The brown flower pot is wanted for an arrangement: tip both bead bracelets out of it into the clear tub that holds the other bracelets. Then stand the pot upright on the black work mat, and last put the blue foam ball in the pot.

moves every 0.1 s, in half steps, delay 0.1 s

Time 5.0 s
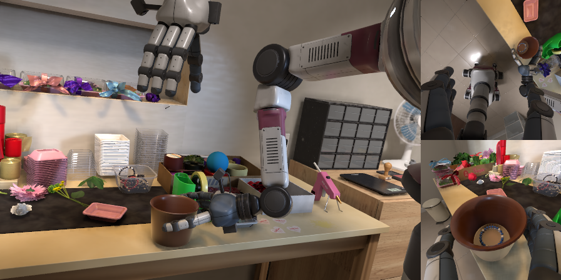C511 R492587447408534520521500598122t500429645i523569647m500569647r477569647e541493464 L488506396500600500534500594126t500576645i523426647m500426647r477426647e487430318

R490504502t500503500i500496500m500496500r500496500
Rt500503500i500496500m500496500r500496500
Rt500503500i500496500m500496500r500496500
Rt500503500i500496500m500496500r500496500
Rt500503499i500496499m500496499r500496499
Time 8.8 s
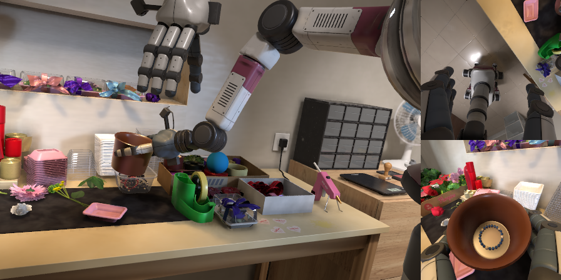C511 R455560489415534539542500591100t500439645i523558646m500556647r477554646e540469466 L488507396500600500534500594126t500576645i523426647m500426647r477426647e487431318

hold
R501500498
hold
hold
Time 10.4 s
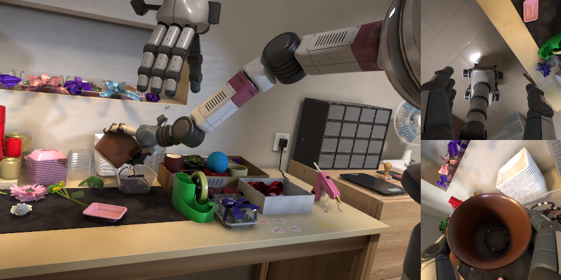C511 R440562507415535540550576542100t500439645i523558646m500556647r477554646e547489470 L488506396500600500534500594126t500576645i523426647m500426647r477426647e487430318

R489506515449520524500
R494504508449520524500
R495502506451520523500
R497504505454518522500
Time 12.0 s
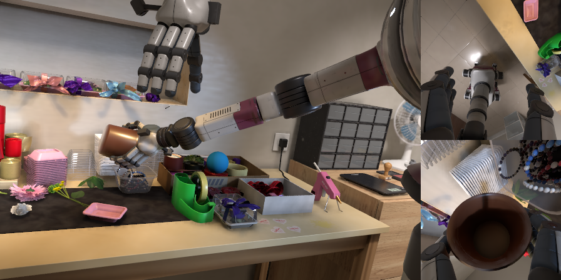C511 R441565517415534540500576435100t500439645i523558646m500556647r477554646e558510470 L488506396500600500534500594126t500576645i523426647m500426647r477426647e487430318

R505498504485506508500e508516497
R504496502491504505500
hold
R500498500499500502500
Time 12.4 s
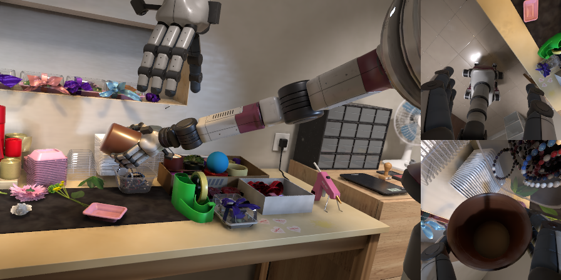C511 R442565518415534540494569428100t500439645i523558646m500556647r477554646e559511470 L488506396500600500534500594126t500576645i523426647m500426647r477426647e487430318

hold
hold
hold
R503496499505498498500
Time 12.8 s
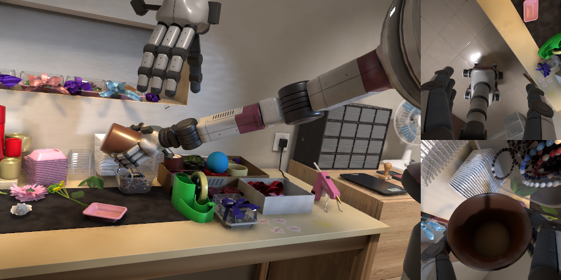C511 R442565518415534540494569428100t500439645i523558646m500556647r477554646e559512470 L488506396500600500534500594126t500576645i523426647m500426647r477426647e487430318

R504496497512496493500e504494506
R503494493524494487500
R504492491533492482500
R508490488542490476500
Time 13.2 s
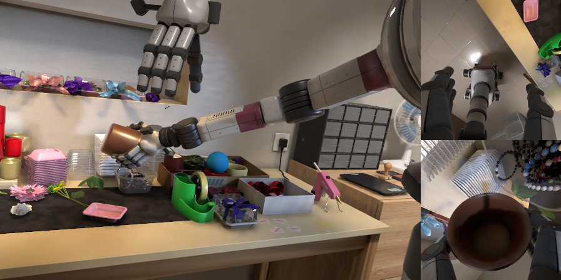C511 R443565517416535541501577437100t500439645i523558646m500556647r477554646e560509471 L488506396500600500534500594126t500576645i523426647m500426647r477426647e487430318

R510490487550486473500
R510490485554484470500
R510490485555486468500
R510490485555488468500
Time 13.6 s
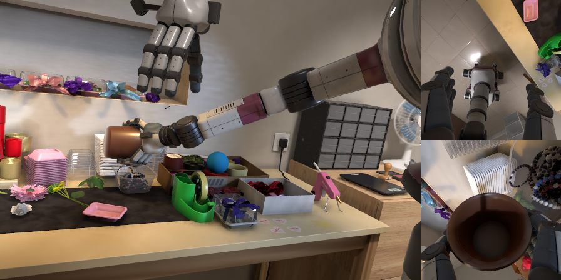C511 R444563514419536546523592470100t500439645i523558646m500556647r477554646e559500474 L488506396500600500534500594126t500576645i523426647m500426647r477426647e487430318

R513492482556488467500
R516494475553490463500
R520496467551494462500
R522498462548498459500
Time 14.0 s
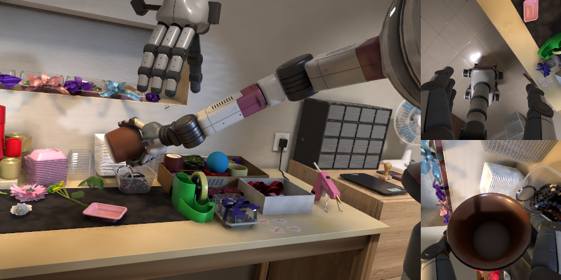C511 R448562510424536554548587509100t500439645i523558646m500556647r477554646e556493475 L488506396500600500534500594126t500576645i523426647m500426647r477426647e487430318

R527502457547502458500
R527504453546504455500
R527510453544504454500
R527516453538504452500
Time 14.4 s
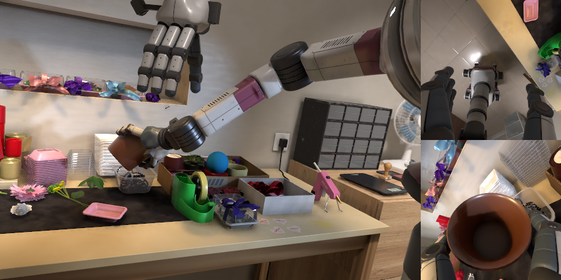C511 R454562502437538568572560534100t500439645i523558646m500556647r477554646e549488472 L488506396500600500534500594126t500576645i523426647m500426647r477426647e487430318

R529526454531502448500
R526538455523500447500
R521546459516500448500
R518554467509502453500
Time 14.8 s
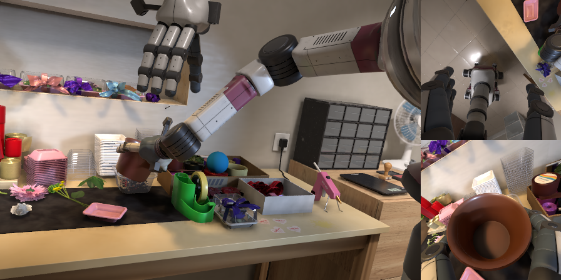C511 R460569493452543576588522543100t500439645i523558646m500556647r477554646e540488465 L488506396500600500534500594126t500576645i523426647m500426647r477426647e487430318

R515558474506502463500
R509554482502502477500
R505548489501500489500
R503538495
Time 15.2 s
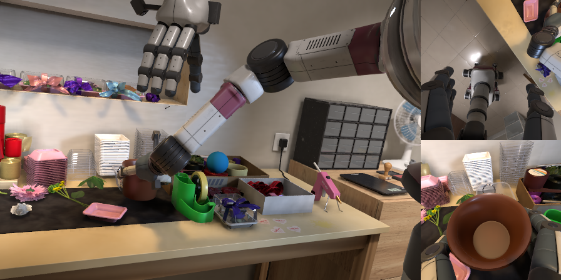C511 R463581488464550579591499542100t500439645i523558646m500556647r477554646e535494458 L488506396500600500534500594126t500576645i523426647m500426647r477426647e487430318

R501528498500500500500t500513502i500492501m500493501r500493501
R500516500t500504500i500497500m500497500r500498500
R500506500t500499500i500501500m500501500r500501500
Rt500498500i500502500m500502500r500502500
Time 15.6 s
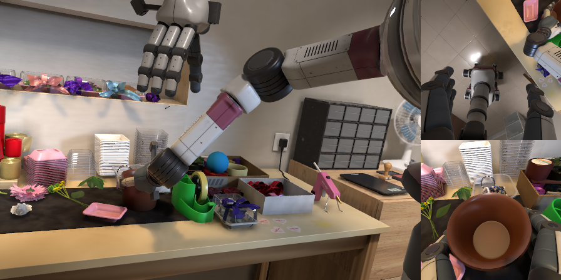C511 R463586488464550579591498542101t500438645i523558646m500557647r477554646e535497456 L488506396500600500534500594126t500576645i523426647m500426647r477426647e487430318

Rt500497500i500503500m500503500r500503500
Rt500496500i500504500m500504500r500504500
Rt500490500i500511500m500511500r500514500
Rt500494501i500508501m500512500r500515500
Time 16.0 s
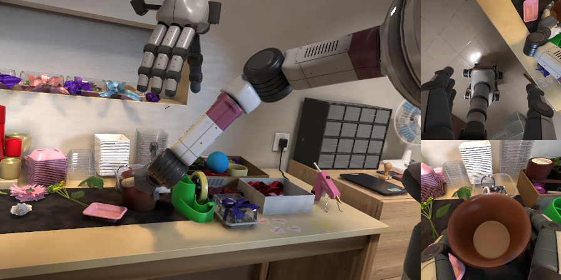C511 R463586488464550579591498542113t500432644i523565646m500563647r477561647e535497456 L488506396500600500534500594126t500576645i523426647m500426647r477426647e487430318

Ri500507500
Rt500497500
Rm500501500
Rt500498500i500501500
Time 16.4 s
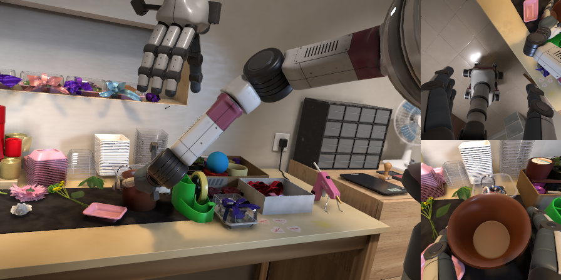C511 R463586488464550579591498542126t500427645i523571647m500572647r477572646e535497456 L488506396500600500534500594126t500576645i523426647m500426647r477426647e487430318

R502498496
R504496491
R509488480
R515478469
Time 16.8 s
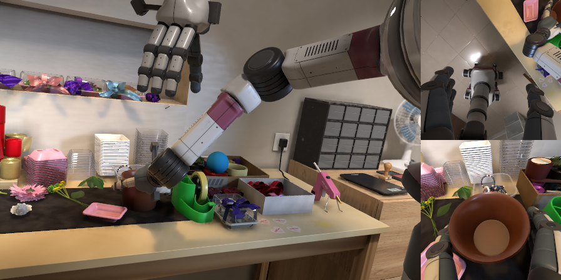C511 R464585486464550579591498542126t500426645i523572647m500572646r477572646e535496457 L488506396500600500534500594126t500576645i523426647m500426647r477426647e487430318

R517464464496498498500
R522448464495498497500
R522430473491496496500
R521416488487494494500
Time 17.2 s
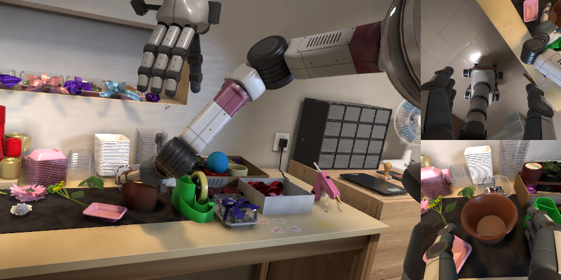C511 R468575479464554576590499544126t500426645i523572647m500572646r477572646e537486463 L488506396500600500534500594126t500576645i523426647m500426647r477426647e487430318

R524414509482492491500t500509500i500491500m500491500r500491500e558424560
R534422531478490490500t500512500i500488500m500488500r500487500
R547436555476488486500t500511500i500489500m500488500r500488500
R558452578474488481500t500508500i500490500m500490500r500490500
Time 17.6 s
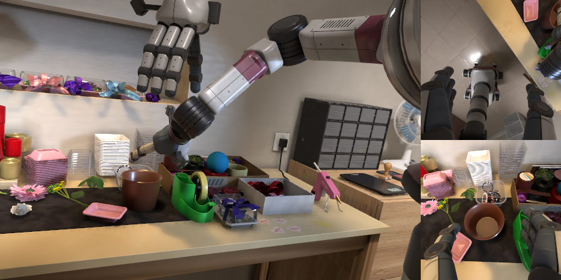C511 R475559484463567565586499550107t500436645i523561647m500561647r477560647e552471476 L488506396500600500534500594126t500576645i523426647m500426647r477426647e487430318

R566466593470486479500t500506500i500496500m500495500r500495500
R571476602470484479500t500506500i500496500m500496500r500496500
R574478606470484479500t500497500i500499500m500499500
R574478606471484477500t500503500i500495500m500495500r500495500e594490522
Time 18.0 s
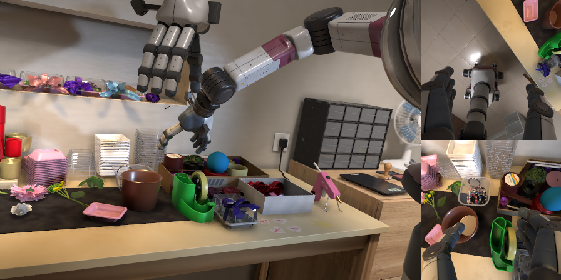C511 R490554504468584545580498560096t500442646i523556647m500555647r477555647e576463485 L488506396500600500534500594126t500576645i523426647m500426647r477426647e487430318

R571480607471482477500t500502499i500498500m500499500r500499500e573502515
R571484607472482476500t500505500i500498500m500498500r500498500e547510509
R572490605472484476500t500510500i500495500m500495500r500496500
R571498602473484474500t500501500i500501500m500501500r500501500
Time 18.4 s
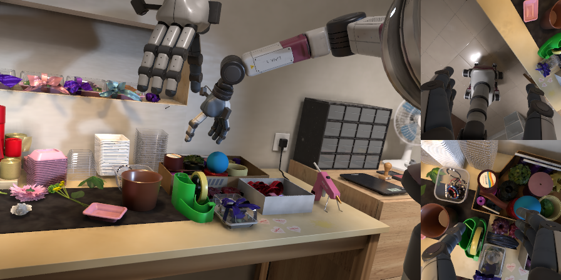C511 R506550526479595523573499569089t500445646i523553647m500552647r477552647e587465487 L488506396500600500534500594126t500576645i523426647m500426647r477426647e487430318

R565502593476486475500t500499499
R555504581481488480500
R543502563487490485500i500501500
R530498543492492489500t500499500
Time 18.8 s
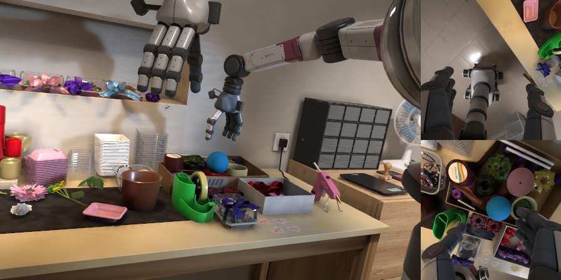C511 R518551542492599507566501575091t500445645i523554647m500554647r477553647e578470486 L488506396500600500534500594126t500576645i523426647m500426647r477426647e487430318

R517498526496496494500
R506502510
R501504503501500498500
hold
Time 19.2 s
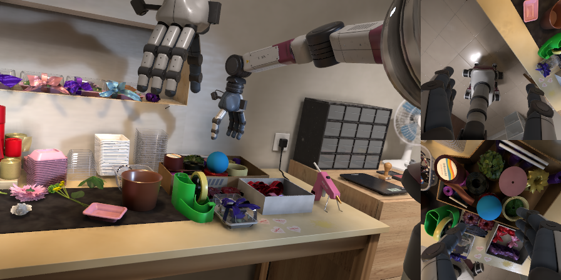C511 R520551546494600504565500576092t500444645i523554647m500554647r477553647e574473485 L488506396500600500534500594126t500576645i523426647m500426647r477426647e487430318

hold
hold
R498510499
R497522501
R496538500
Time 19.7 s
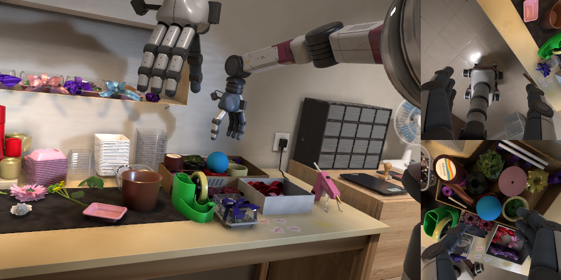C511 R520553546494600505565500576092t500444645i523554647m500554647r477553647e573474485 L488506396500600500534500594126t500576645i523426647m500426647r477426647e487430318

R495552502
R492564503
R494568504t500505500i500497500m500496500r500496500
R495558502t500506500i500496500r500495500
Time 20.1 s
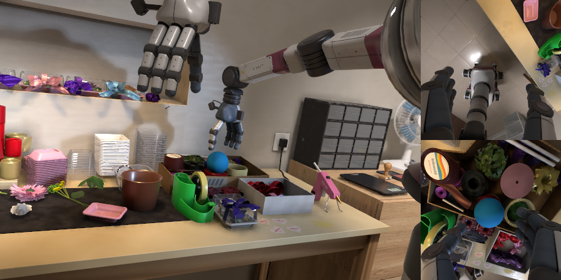C511 R519564546495600504565500576092t500444645i523554647m500554647r477553647e566484482 L488506396500600500534500594126t500576645i523426647m500426647r477426647e487430318

R496544503t500505500i500496500m500495500r500495500
R497526501i500496500m500495500r500495500
R498514499t500502500i500496500m500495500r500495500
Rt500502500i500496500m500495500r500495500
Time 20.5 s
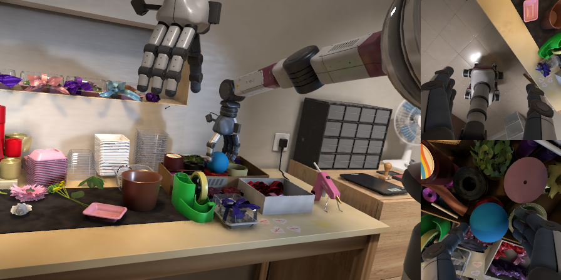C511 R518572546494600504565500576081t500449645i523549647m500548647r477547647e561491478 L488506396500600500534500594126t500576645i523426647m500426647r477426647e487430318

R500502500t500503500i500495500m500495500r500495500
Rt500504500i500495500m500495500r500495500
Rt500504500i500495500m500495500r500495500
Rt500504500i500495500m500495500r500495500
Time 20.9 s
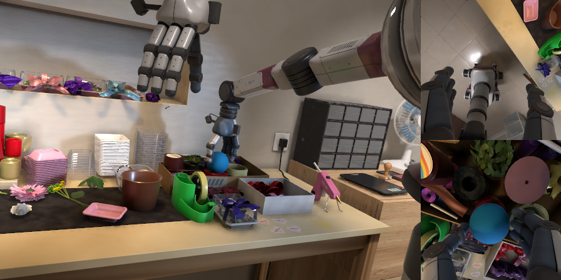C511 R518572546494600505565500576074t500451645i523544647m500543647r477542647e561492478 L488506396500600500534500594126t500576645i523426647m500426647r477426647e487430318

Rt500499500i500495500m500501500r500495500
Ri500495500m500501500r500495500
Ri500495500r500495500
Ri500495500r500495500
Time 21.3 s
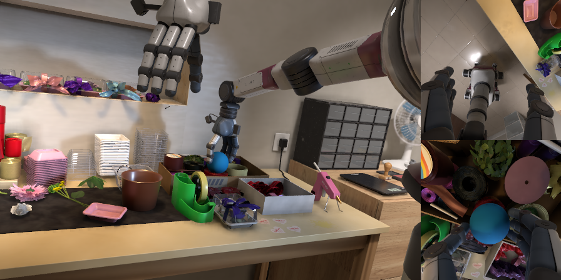C511 R518572546494600505565500576075t500451645i523538647m500543647r477536647e561492478 L488506396500600500534500594126t500576645i523426647m500426647r477426647e487430318

Ri500495500r500500499
Ri500495500r500501500
Ri500495500
Rt500505500i500499500m500499500r500498500
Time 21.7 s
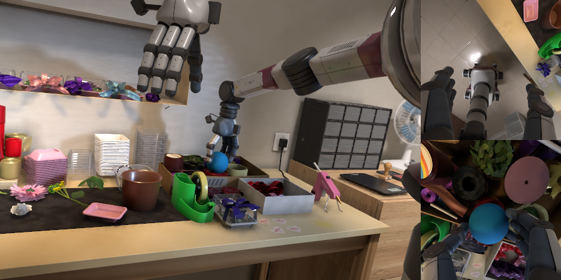C511 R518572546494600505565500576075t500450645i523534647m500543647r477536646e561492478 L488506396500600500534500594126t500576645i523426647m500426647r477426647e487430318

Rt500509500i500498499m500497500r500496500
Rt500512500i500496499m500495500r500494500
Rt500510500
Ri500493499m500495499r500494499
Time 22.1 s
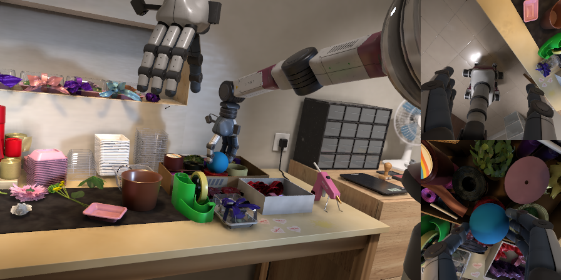C511 R518572546494600505565500576071t500453645i523535647m500542647r477535647e561492478 L488506396500600500534500594126t500576645i523426647m500426647r477426647e487430318

R499494502t500509499r500494499
R498486499i500493499r500494499
R497472496m500496500
R495454496
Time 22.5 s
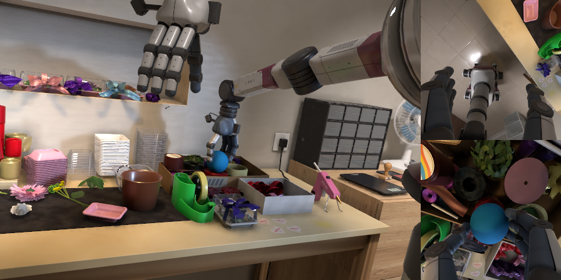C511 R518571546495600505565500576068t500455645i523533647m500540646r477533647e563488480 L488506396500600500534500594126t500576645i523426647m500426647r477426647e487430318

R490440489
R481432480
R471438468t500510500i500493499m500495500r500494499
R456452453
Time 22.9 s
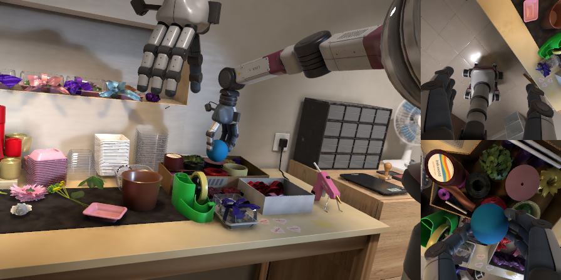C511 R515558543494600505565500576067t500455645i523532646m500539647r477532646e569476483 L488506396500600500534500594126t500576645i523426647m500426647r477426647e487430318

R441470437
R429486425
R422496417
R417500414
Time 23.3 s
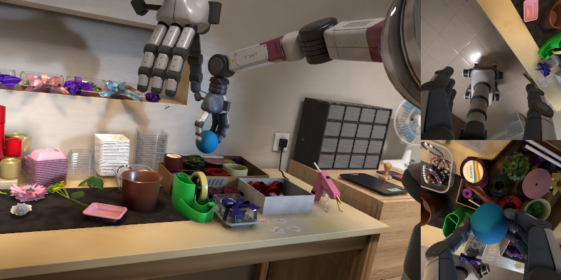C511 R502553530495600505565500576065t500456645i523531646m500539647r477532646e566470482 L488506396500600500534500594126t500576645i523426647m500426647r477426647e487430318

R417500414
R419500415
R427500421
R437500432
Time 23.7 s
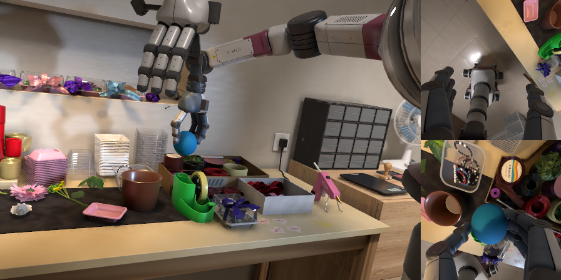C511 R485553512495600505565500576064t500457645i523531646m500539647r477531646e555468477 L488506396500600500534500594126t500576645i523426647m500426647r477426647e487430318

R451498448
R468496465
R483498481
R493502492
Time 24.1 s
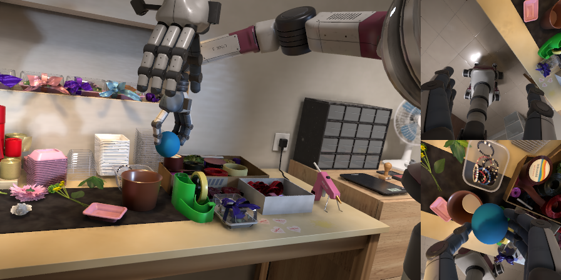C511 R476552503495600505565500576064t500457645i523531646m500538647r477531646e550468474 L488506396500600500534500594126t500576645i523426647m500426647r477426647e487430318

hold
hold
hold
hold
R494504495
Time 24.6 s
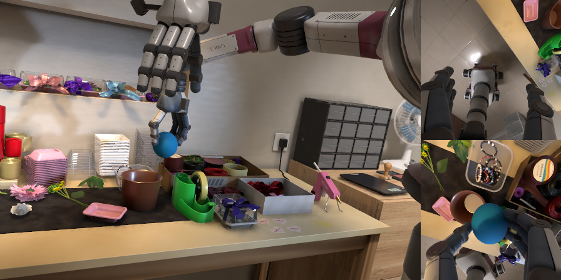C511 R475553501494600505565500576064t500457645i523531646m500538647r477531646e550468474 L488506396500600500534500594126t500576645i523426647m500426647r477426647e487430318

R486508487
R474512475
R463516465
R458526458
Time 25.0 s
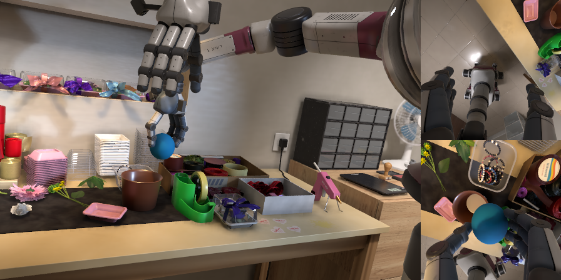C511 R472554498494600505565500576064t500457645i523531646m500538647r477531646e545470470 L488506396500600500534500594126t500576645i523426647m500426647r477426647e487430318

R458536458
R465546466
R477552478
R489554490
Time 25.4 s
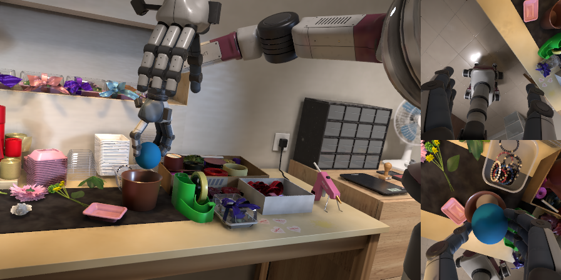C511 R464563490495600504565500576064t500457645i523531646m500538647r477531646e537478464 L488506396500600500534500594126t500576645i523426647m500426647r477426647e487430318

R495550496
R498540499
R500530500t500506500i500496500r500496500
R500518500t500502500i500499500m500499500r500499500
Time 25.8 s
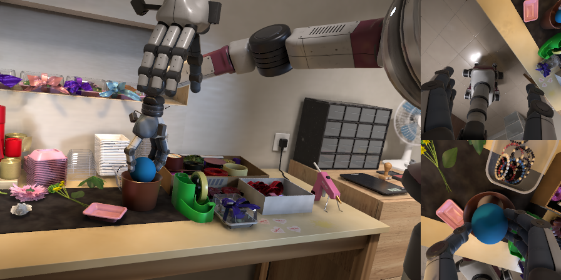C511 R463572489495600505565500576064t500457645i523531646m500538647r477531646e535485461 L488506396500600500534500594126t500576645i523426647m500426647r477426647e487430318

R500510500t500499500i500501500m500501500r500501500
Rt500498500i500502500m500503500r500502500
Rt500497500i500503500m500504500r500504500
Rt500496500i500504500m500505500r500505500
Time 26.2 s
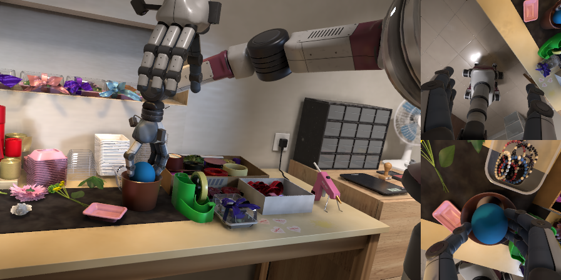C511 R463574489494600505565500576068t500455645i523532647m500540647r477533647e535486460 L488506396500600500534500594126t500576645i523426647m500426647r477426647e487430318

Rt500490500i500516500m500509500r500516500
Rt500493500m500507500
Rt500498500
Rr500506500
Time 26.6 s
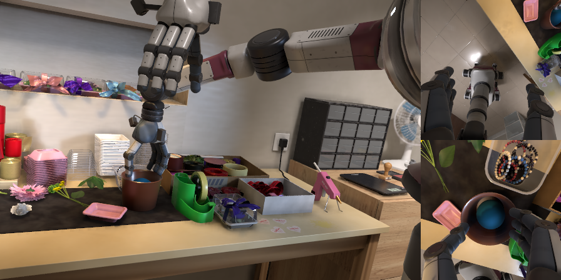C511 R463574489494600505565500576083t500448645i523546647m500548647r477544647e535485460 L488506396500600500534500594126t500576645i523426647m500426647r477426647e487430318

Rr500504500
Rr500501500
R500496500
R500486500
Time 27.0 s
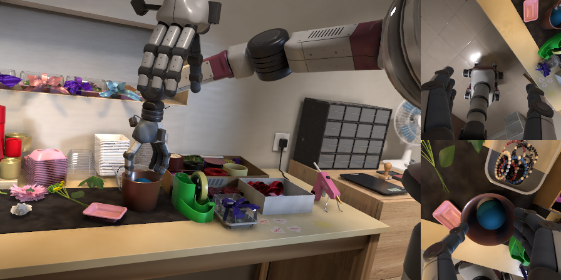C511 R463574489494600505565500576082t500450645i523548647m500549647r477549647e535485460 L488506396500600500534500594126t500576645i523426647m500426647r477426647e487430318

R503470499t500492500i500509500m500508500r500508500
R505454494t500485500i500517500m500516500r500515500
R514438484t500476500i500524500m500524500r500524500e519434529
R522426473
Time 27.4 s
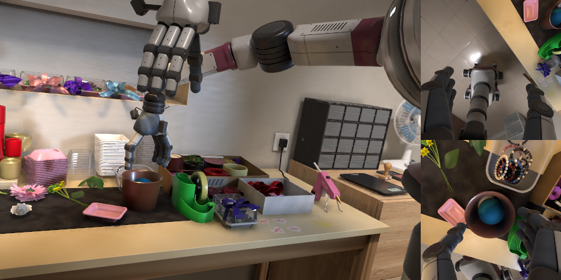C511 R464565488494600505565500576110t500437646i523565647m500564647r477564647e538476465 L488506396500600500534500594126t500576645i523426647m500426647r477426647e487430318

R534418461
R545418451t500495499
R547424447
R543434452
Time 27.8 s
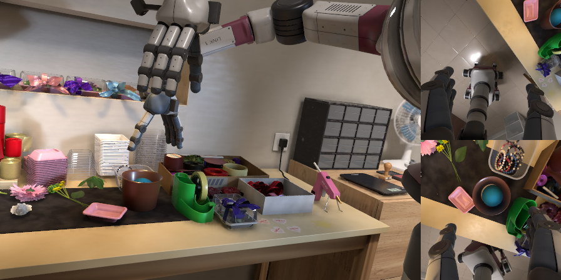C511 R472548478494600505565500576126t500425645i523574647m500574647r477575647e549459472 L488506396500600500534500594126t500576645i523426647m500426647r477426647e487430318

R534450461
R524466474
R511482485
hold
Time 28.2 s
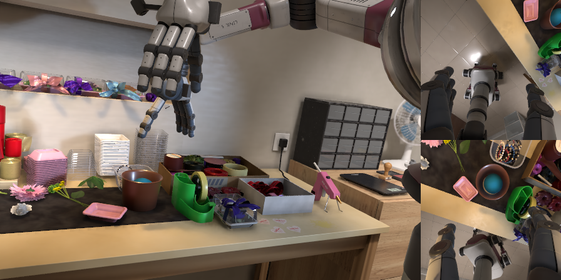C511 R477540472494600505565500576126t500424645i523574647m500574647r477574647e554452473 L488506396500600500534500594126t500576645i523426647m500426647r477426647e487430318

R501500498
R500500500
hold
hold
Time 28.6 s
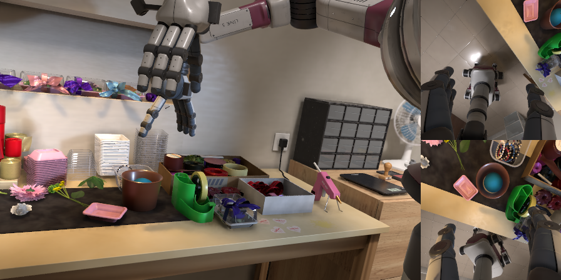C511 R477540472494600505565500576126t500424645i523574647m500574647r477574647e554452473 L488506396500600500534500594126t500576645i523426647m500426647r477426647e487430318

hold
hold
hold
hold
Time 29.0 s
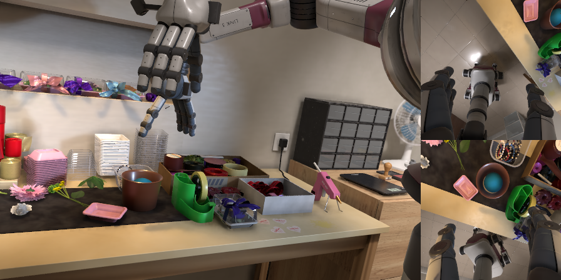C511 R477540472494600505565500576126t500424645i523574647m500574647r477574647e554452473 L488506396500600500534500594126t500576645i523426647m500426647r477426647e487430318

done
